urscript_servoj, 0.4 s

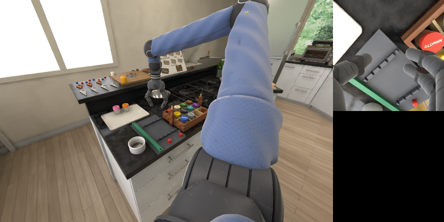R joints -7 122 -7 104 -68 27 -92, 563 -725 118, -1 1 -100, -92 -38 1, 57, tips 0 -41 176, 15 39 178, -15 39 178. Torso joints 625. Base. Head -59 31. Camera 100 -86 544, 44 -73 -52, -86 -52 0
servoj([-0.1215, 2.1323, -0.1145, 1.8229, -1.1835, 0.4783, -1.6134])
rq_move(159)
set_thumb([0.000, -0.041, 0.176])
set_index([0.015, 0.039, 0.178])
set_middle([-0.015, 0.039, 0.178])
set_torso([0.625])
set_base([0.000, 0.000, 0.0000])
set_head([-1.0274, 0.5435])

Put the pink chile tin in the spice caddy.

servoj([-0.3564, 2.1718, 0.0981, 1.7253, -1.1558, 0.4961, -1.4829])
set_thumb([0.000, -0.040, 0.176])
set_index([0.015, 0.040, 0.178])
set_middle([-0.015, 0.040, 0.178])
set_torso([0.624])
set_base([0.000, 0.000, 0.0002])
